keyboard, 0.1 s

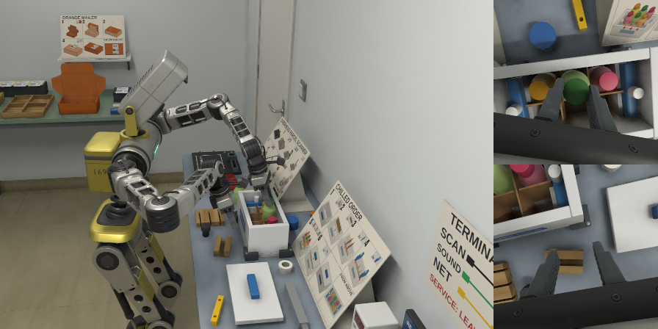R -23 871 1363, 33 94 5, 16 0 -99, 46. L 104 866 1497, 33 94 -6, -18 1 -98, 31. Base. Camera 1019, 1 44 90, 100 -3 0

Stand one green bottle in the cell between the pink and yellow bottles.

L> f12 x31
